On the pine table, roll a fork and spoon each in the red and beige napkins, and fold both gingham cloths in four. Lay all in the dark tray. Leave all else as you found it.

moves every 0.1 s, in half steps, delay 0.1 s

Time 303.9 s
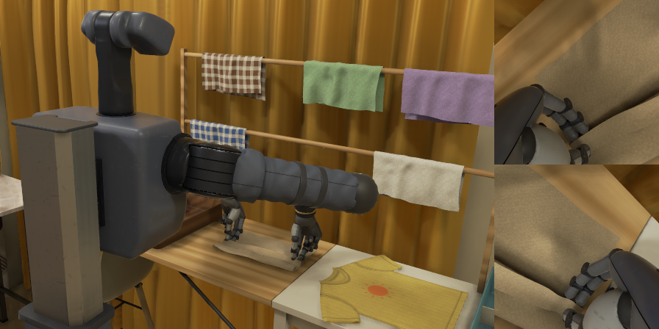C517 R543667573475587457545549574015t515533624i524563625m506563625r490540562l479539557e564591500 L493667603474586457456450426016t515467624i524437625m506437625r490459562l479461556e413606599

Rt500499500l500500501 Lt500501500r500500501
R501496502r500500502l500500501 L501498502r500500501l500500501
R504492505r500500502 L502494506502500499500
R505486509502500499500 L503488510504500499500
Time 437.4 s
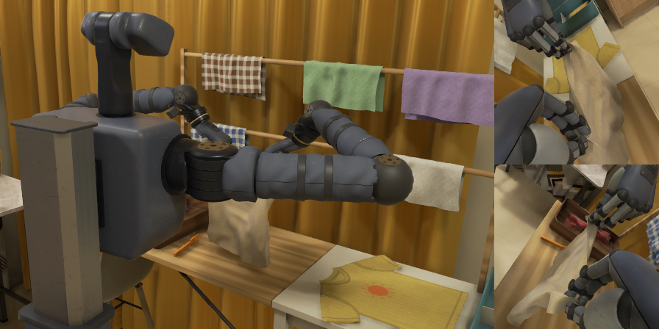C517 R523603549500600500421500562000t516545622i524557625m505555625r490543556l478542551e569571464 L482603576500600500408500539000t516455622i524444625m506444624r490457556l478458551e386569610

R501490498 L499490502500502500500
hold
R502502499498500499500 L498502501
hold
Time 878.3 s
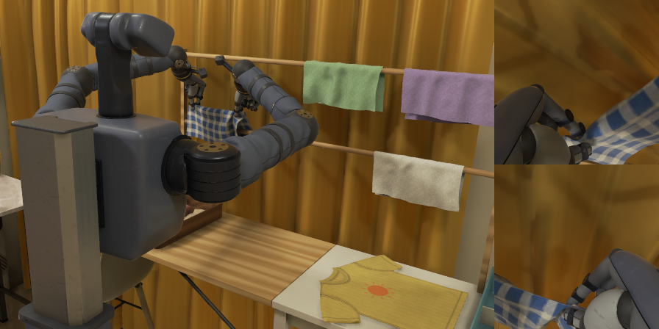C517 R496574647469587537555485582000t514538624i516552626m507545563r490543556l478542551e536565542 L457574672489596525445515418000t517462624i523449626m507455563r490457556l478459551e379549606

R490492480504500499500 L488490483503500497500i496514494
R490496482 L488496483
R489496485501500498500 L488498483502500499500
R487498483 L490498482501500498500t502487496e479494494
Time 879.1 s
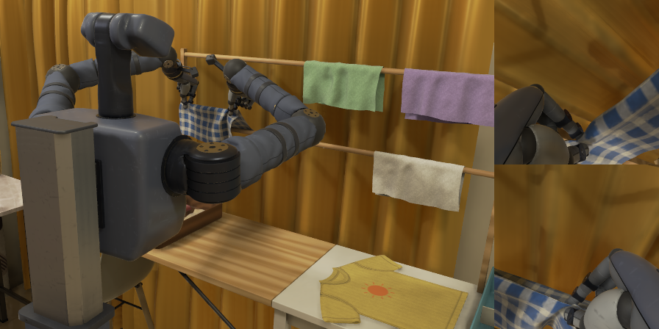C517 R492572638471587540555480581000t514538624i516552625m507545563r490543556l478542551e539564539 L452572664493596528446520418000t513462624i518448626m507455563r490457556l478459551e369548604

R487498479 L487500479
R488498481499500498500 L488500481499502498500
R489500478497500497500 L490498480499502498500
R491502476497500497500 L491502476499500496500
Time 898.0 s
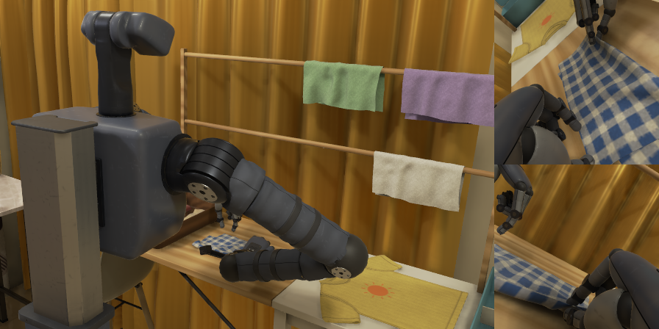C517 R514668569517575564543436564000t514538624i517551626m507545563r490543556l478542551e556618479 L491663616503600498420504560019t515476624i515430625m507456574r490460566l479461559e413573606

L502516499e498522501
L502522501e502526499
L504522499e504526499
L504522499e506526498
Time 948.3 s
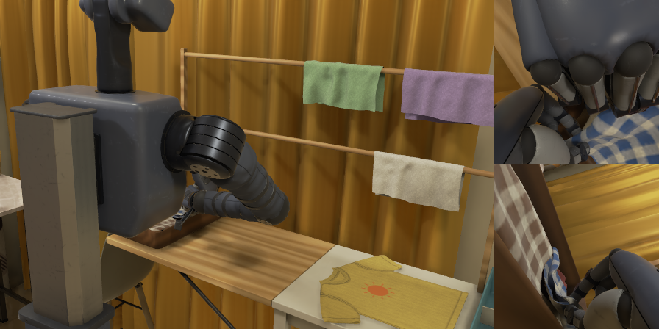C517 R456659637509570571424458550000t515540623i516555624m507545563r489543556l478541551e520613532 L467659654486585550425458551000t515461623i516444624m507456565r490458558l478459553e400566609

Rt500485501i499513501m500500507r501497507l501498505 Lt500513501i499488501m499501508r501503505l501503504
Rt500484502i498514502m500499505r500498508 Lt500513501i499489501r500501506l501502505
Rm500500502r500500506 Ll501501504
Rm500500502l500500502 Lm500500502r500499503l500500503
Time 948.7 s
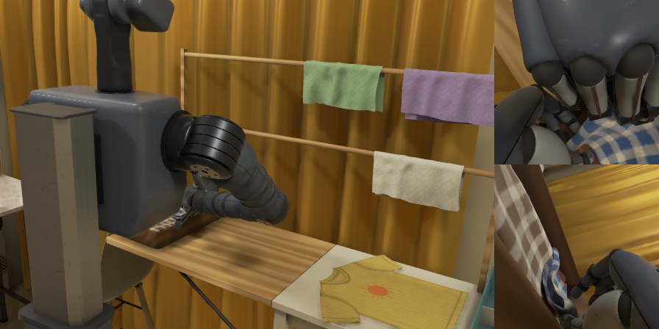C517 R456659637509570571424458550014t515527624i515568625m507544570r490540563l478539556e520613532 L467659654486585550425458551014t515474624i515432626m506457573r490460564l479461558e400566609

Rt500499500m500500502r500500502 Lm500500501r500500502
Rr500500501l500500502
Rm500500502
Rl501500502 L498500501
R498498501m500500502
R496498501 L496498501
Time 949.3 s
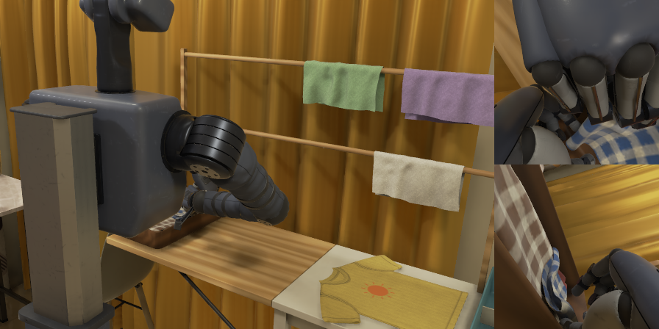C517 R456659637509570571424458550017t515524625i515570626m507544572r490540566l478539559e520613532 L467659654486585550425458551017t515476624i515431626m506457574r490460566l479461560e400566609

R494498502 L494498502
R494498502 L494498502
R494498502 L494498502
R494498502 L494496502
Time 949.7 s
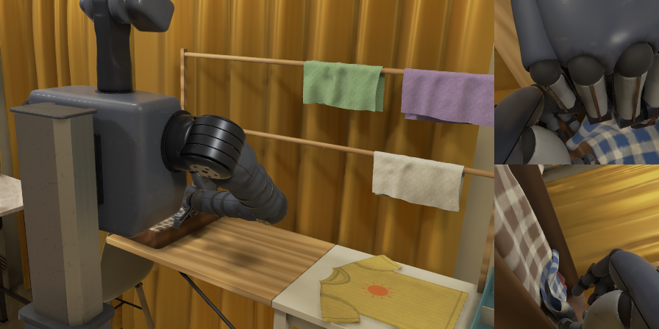C517 R455658638509570571424458550017t515524625i515570626m507544574r490540566l479539559e519613533 L466659654486585550425458551017t515476624i515431626m506457574r490460566l479461560e399565610

R496498501
R498496499t500499500 L498498499t500501500i500499500
R499496498 L499496496
R503494495 L503494495
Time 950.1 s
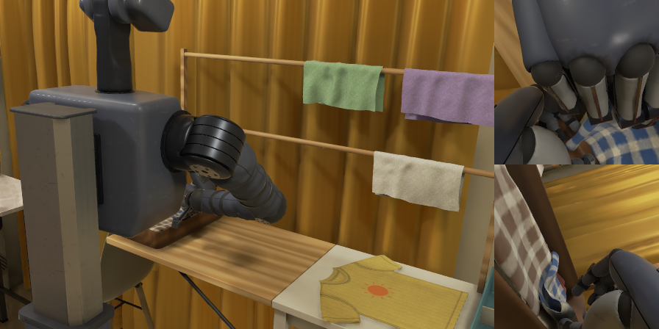C517 R454658638509570571424458550017t515524625i515570626m507544574r490540566l479539559e518612534 L465658655486585550425458551017t515476624i515431626m506457574r490460566l479461560e398565610

R506492492 L506492492
R507490489 L507490489
R509490489 L509488489e498496501
R513488488 L511486488e496500501
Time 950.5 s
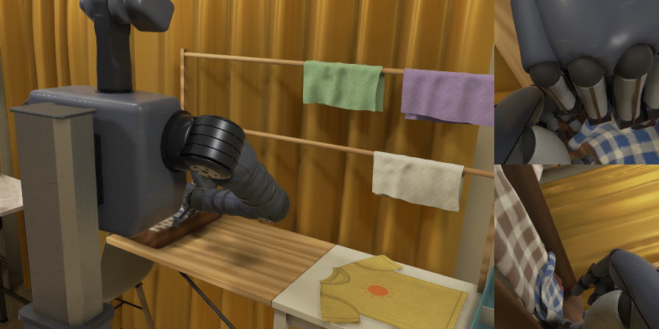C517 R455656637509570571424458550018t515524625i515570626m507544574r490540566l479539559e521611533 L466657653486585550425458551019t515477624i515430626m506457574r490460566l479461560e398563610

R511486486 L511486488
R511484486t500498500i500502500 L513484488t500502500i500498500
R513480488 L512480486
R512474486499500498500 L512476484499500498500
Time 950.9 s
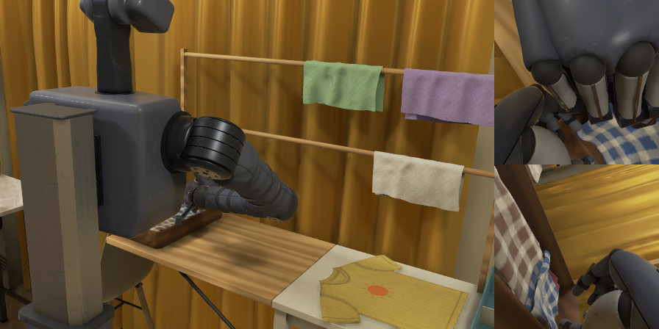C517 R457653634509570571424458550019t515523625i515570626m507544574r490540566l479539559e526610532 L468653651486585550425458551019t515477624i515430626m506457574r490460566l479461560e398562610

R512468484497500497500e530458508 L514468483496500495500
R514464483496500495500 L514464483496500493500
R514464485496500493500 L512464484496500493500
R512468484494500493500 L511466486496500495500
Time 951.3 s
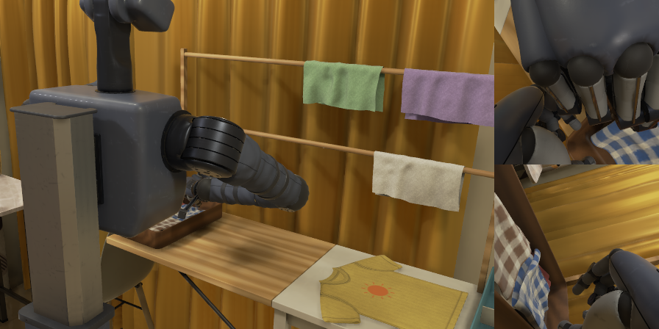C517 R460646630511570570424461551021t515522625i515572626m507544574r490540566l479539559e532602533 L471647647489587549423461551021t515478624i515428626m506457574r490460566l479461560e397557610

R509474489496500495500 L509472489496500495500
R506482492497500497500 L506482492497500497500
L501490498
R500496500499500498500
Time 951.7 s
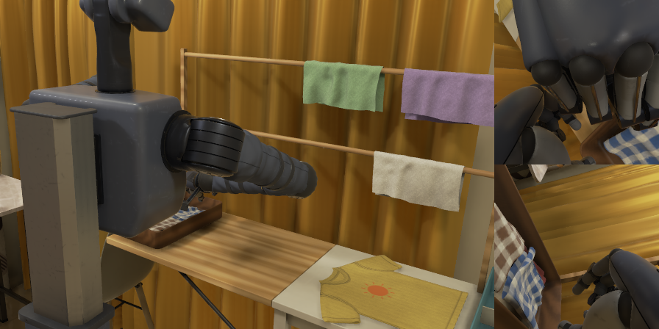C517 R463641628514572568422465552021t515522625i515572626m507544574r490540566l479539559e536594534 L473641644492588547422465552021t515478624i515428626m506457574r490460566l479461560e395554610

hold
hold
R503498491498500501500t500498500i500502500 L498496499498500499500t500503500i500497500
R507494483496502501500t500495500i500505500 L495492497t500505500i500495500
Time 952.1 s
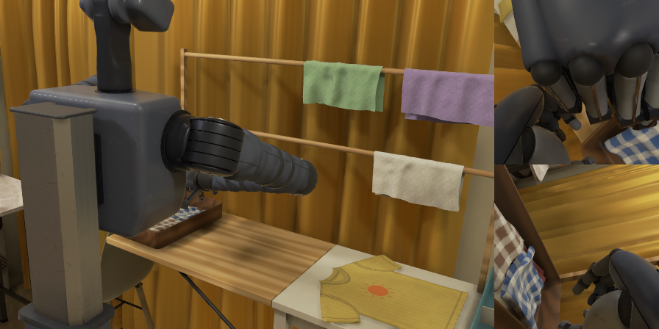C517 R463640628514572568422466552021t515522625i515572626m507544574r490540566l479539559e536594534 L473640644492588547422465552021t515478624i515428626m506457574r490460566l479461560e395554610

R515488473494504502500 L489486497495498497500
R521482460490504501500 L484478496493498496500
R527478450488504502500 L478474496491498497500
R529476445488506502500e539462478 L475472495491498497500
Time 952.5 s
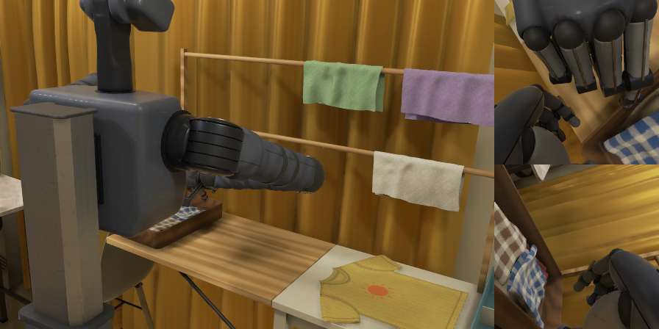C517 R466638621515575564423468556028t515517625i515577626m507544574r490540566l479539559e541590532 L471637644494590543421469553028t515483624i515423626m506457574r490460566l479461560e391553610

R535476442487508504500e542458473 L475470493489498497500
R536476439485508505500e540464467 L473470494489498497500
R535476442485508505500e539468463 L475472495489498497500
R536478445487508506500t500498500i500502500e535468462 L475476495491498497500t500504500i499496500
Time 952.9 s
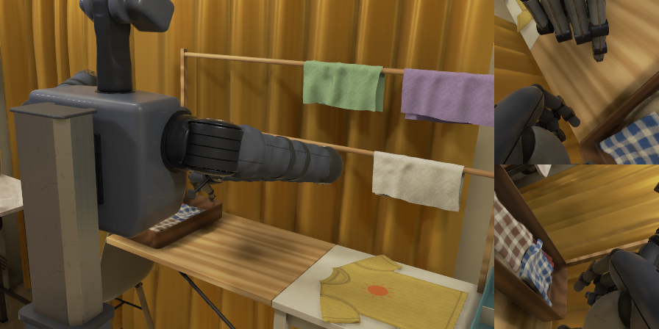C517 R473633608516582555427472562028t515517625i515577626m507544574r490540566l479539559e550582525 L465631642495593536419476554028t515483624i515423626m506457574r490460566l479461560e383552610

R538478447487510506500t500495500i500505500 L473478494491498497500t500505500i499495500
R540478446485512507500 L474478491489498499500
R543476443486512508500 L472480490489498499500i500498500
R549474441486514510500 L470480490489498499500
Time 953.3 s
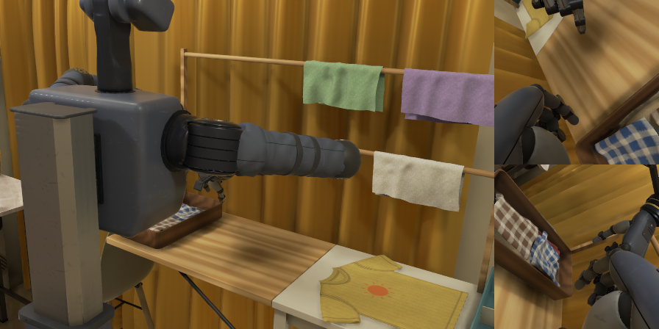C517 R481628595516588546434475570034t515513625i515581626m507544574r490540566l479539559e558576516 L460626640497596528418481554035t515487624i515419626m506457574r490460566l479461560e376550609

R550474439487516512500 L467480489489498499500
R553474440487516512500 L467480487489496499500
R552476443487514512500e525464424 L469482488489496499500
R546478446489514512500 L471484488490496501500
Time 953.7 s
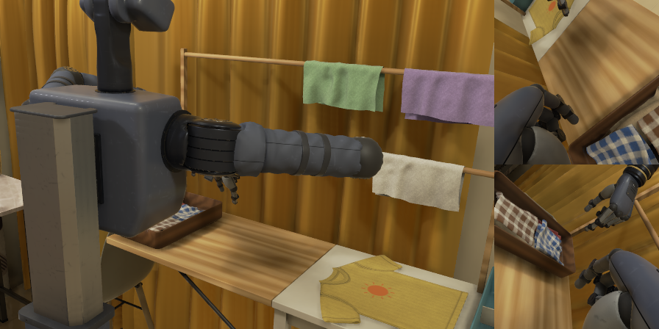C517 R493623582512593535444477580036t515512625i515582626m507544574r490540566l479539559e566570499 L453622638498598521417487554036t515488624i515419626m506457574r490460566l479461560e369550608

R540480452490514509500 L474486491490498501500
R534484460492512509500 L477488492492498500500
R525490474493508506500 L484492494494498500500
R516494483497504503500 L491496497
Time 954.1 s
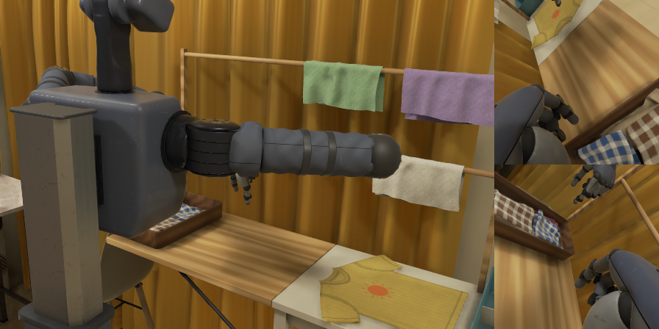C517 R502618571508596528455478586036t515512625i515582626m507544574r490540566l479539559e569565484 L447618635497599514416490553036t515488624i515419626m506457574r490460566l479461560e364549606

R508496491499502502500 L496498499
hold
hold
hold
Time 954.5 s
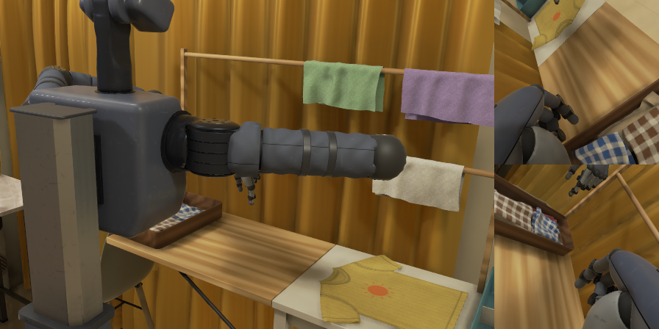C517 R504618568506596526457479588036t515512625i515582626m507544574r490540566l479539559e570564479 L446618634497599512415491553036t515488624i515419626m506457574r490460566l479461560e362549606

L504498493500498500500t500508500i500492499
L507496483498498499500t500513500i500487499
R500500500 L510494470496496499500i500489500
L513492459496494499500
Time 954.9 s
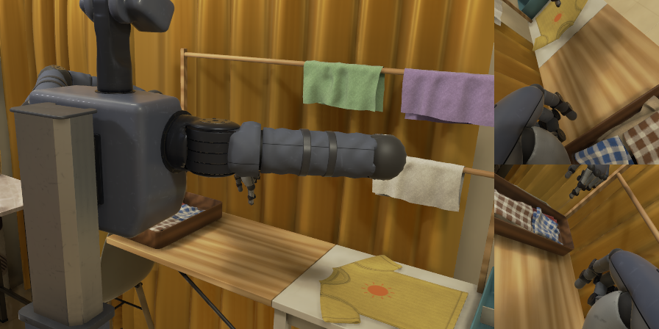C517 R504618568506596526457479588036t515512625i515582626m507544574r490540566l479539559e570564479 L447617632497599511415492552049t515497624i515409625m506457574r490460566l479461560e362549606

L518488449496494499500
L520486442495494497500
L523486437493492498500
L522486435493492498500
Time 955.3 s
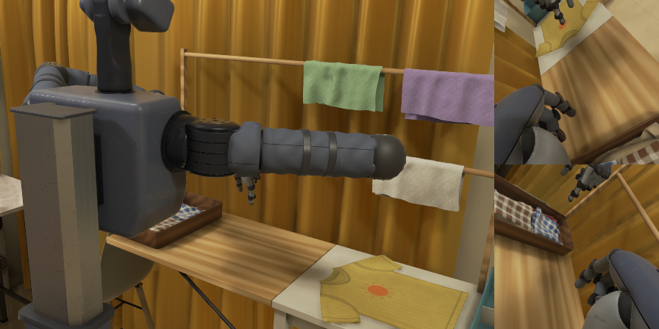C517 R504618568506596526457479588036t515512625i515582626m507544574r490540566l479539559e569564479 L451615620498600507412495548055t515501624i515406626m506457574r490460566l479461560e361546605

L522484435493492498500
L521486439493494498500
L519488446495494497500
L515490454495494497500
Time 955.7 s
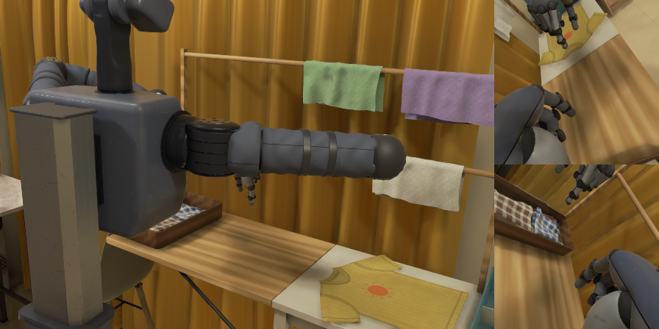C517 R504618568506596526457479588036t515512625i515582626m507544574r490540566l479539559e570564479 L456612606499600502410498543055t515501624i515406626m506457574r490460566l479461560e361543604

L511492467
L506496479498498499500
L503498491
L501500498
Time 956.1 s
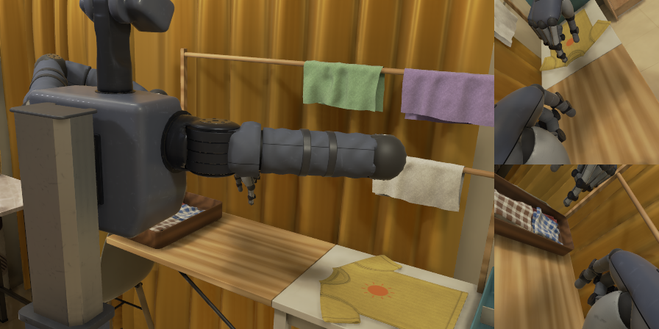C517 R504618568506596526457479588036t515512625i515582626m507544574r490540566l479539559e570564479 L458610599500600500408500540055t515501624i515406626m506457574r490460566l479461560e361541604

hold
hold
hold
hold
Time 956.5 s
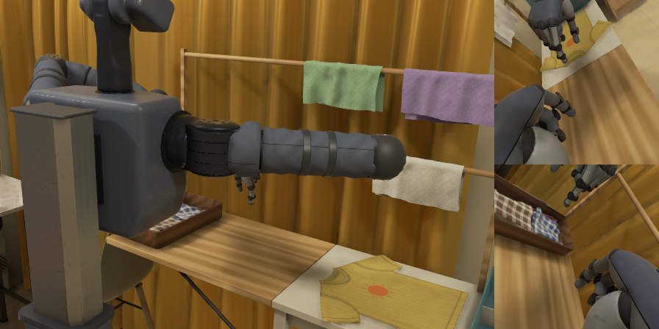C517 R504618568506596526457479588036t515512625i515582626m507544574r490540566l479539559e570564479 L458610599500600500408500540055t515501624i515406626m506457574r490460566l479461560e361541604

hold
hold
hold
hold
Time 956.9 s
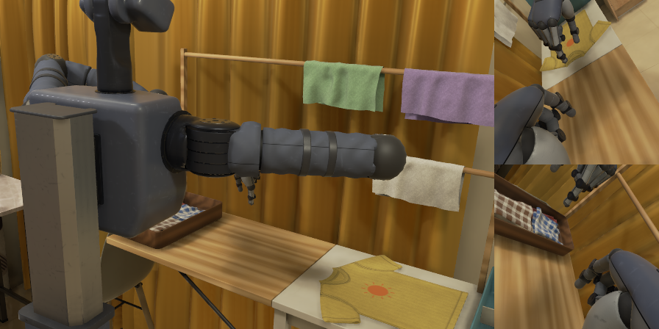C517 R504618568506596526457479588036t515512625i515582626m507544574r490540566l479539559e569564479 L458610599500600500408500540055t515501624i515406626m506457574r490460566l479461560e361541604

done
